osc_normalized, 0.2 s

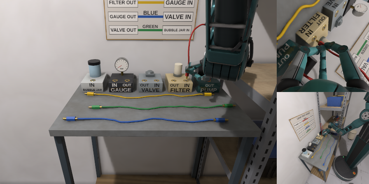R 373 -441 100, 86 -5 -51, 51 -10 86, 1, tips 0 0 147, 11 6 152, -11 6 153. Base. Camera -38 253 384, 66 -61 -45, -68 -73 0

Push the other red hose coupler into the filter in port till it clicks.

[-0.002, 0.002, -0.039, 0.000, 0.000, 0.000, 1.00, 0.000, 0.000, 0.000, 0.000, 0.000, 0.000, 0.000, 0.000, 0.000, 0.000, 0.000, 0.000]
